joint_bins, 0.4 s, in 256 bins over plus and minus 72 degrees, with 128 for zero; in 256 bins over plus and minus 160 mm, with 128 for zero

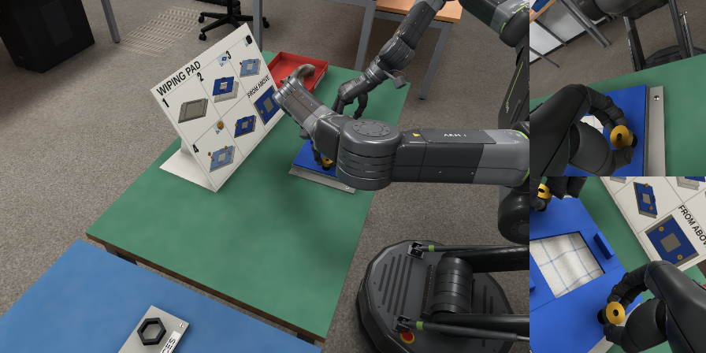R joints 112 42 -123 122 50 -46 72, 456 -102 52, -1 0 -100, 88 48 -1, 21, tips 14 28 124, 24 64 125, 6 64 126, -10 43 56, -22 41 51. L joints 97 26 -104 75 130 -86 -108, 458 102 51, 0 -1 -100, 87 49 0, 21, tips 16 -28 124, 24 -65 125, 6 -63 124, -10 -43 56, -22 -41 51. Torso joints 223. Base. Camera 316 836 720, 28 -65 -71, -91 -41 0

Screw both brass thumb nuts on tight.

117 106 142 124 136 65 204 16 129 129 128 128 128 128 128 128 127 128 128 128 128 128 128 130 108 124 120 108 98 68 17 128 128 128 128 128 128 128 128 128 128 128 128 128 128 128 129 128 128 128
